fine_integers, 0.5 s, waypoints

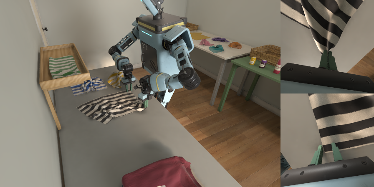R 259 -15 814, 0 1 -100, 100 1 0, 28. L 253 292 851, -1 -1 -100, -94 -34 1, 2. Base. Camera 715 1145 1611, -36 -75 -56, -90 44 0
25913,-1541,81370,-22006,-22259,-87,2847,25330,29167,85089,25631,-17991,-9,237,0,0,0

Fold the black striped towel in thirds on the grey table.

26413,-1585,81162,-22008,-22253,-12,1436,25347,29158,85104,25619,-18009,-6,0,8,-1,0
